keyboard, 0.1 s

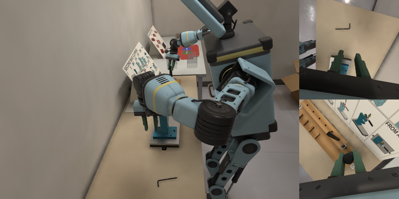R 95 734 1679, -26 91 -33, -78 0 62, 21. L -55 561 708, 0 100 0, -99 0 15, 30. Base. Camera 851, -6 52 86, 99 11 0

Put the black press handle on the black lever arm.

R> r15 s1 i1 q4 j2 x21
